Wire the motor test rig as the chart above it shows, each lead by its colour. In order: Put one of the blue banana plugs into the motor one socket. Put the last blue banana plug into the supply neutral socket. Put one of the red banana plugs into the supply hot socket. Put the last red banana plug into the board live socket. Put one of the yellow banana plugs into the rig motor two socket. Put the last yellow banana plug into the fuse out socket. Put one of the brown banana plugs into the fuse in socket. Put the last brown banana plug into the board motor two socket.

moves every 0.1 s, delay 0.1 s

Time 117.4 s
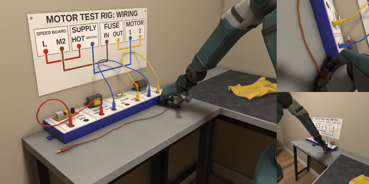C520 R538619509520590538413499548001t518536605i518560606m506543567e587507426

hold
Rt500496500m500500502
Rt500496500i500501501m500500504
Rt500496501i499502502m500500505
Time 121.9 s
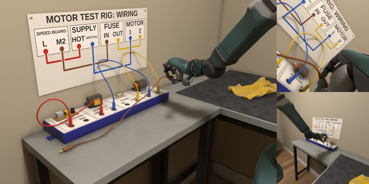C520 R528581502460574554461433564001t517535606i519557607m507545563e599499405

R478482489492500524500t501508496i501493496
R476486489490499523500t501509496
R473490488488498522500t502510495i502491495
R471494487487497521500t502511494i502490494
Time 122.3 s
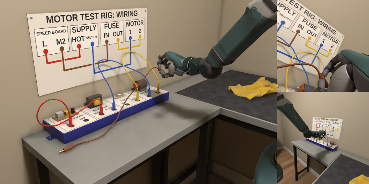C520 R519575497439566544481434573001t517535606i519557607m507545563e598499405

R470498487486497521500
R470503487484497519500t501512494i502489494
R471507488483497518500
R471512489482498517500
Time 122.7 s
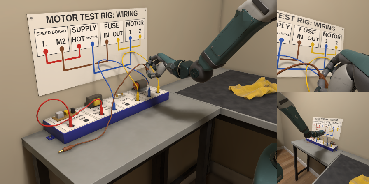C520 R505575491420553527495449586001t518535606i519557607m507545563e592501409

R472517491481498516500
R476522494480499515500t501510495i502491495
R479526497480500515500t500507497i501494497
R482531501480502513500t500505498i501495498
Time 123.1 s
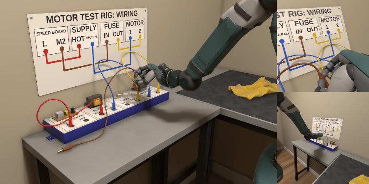C520 R493585488408537511504480598001t517535606i519557607m507545563e583505416

R484534505482502511500
R487530508489502507500
R490524509
R495514506
